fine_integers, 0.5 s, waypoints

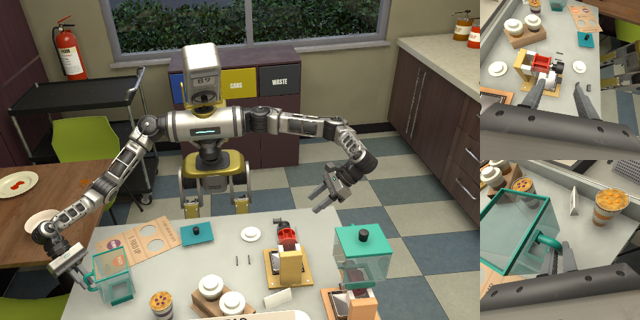R 593 -392 97, 45 57 -69, 79 -62 1, 11. L 462 354 236, 1 -71 -70, -100 -1 0, 56. Base. Camera 1383 111 1043, -83 1 -56, 5 100 -6
59343,-39165,9686,-23483,-11498,-10043,1116,46160,35379,23627,17665,-17513,7362,5588,0,0,0

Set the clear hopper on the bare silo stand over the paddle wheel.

59646,-38448,15140,-23904,-10934,-10162,654,46157,35389,23603,17667,-17513,7360,5588,-14,-3,1
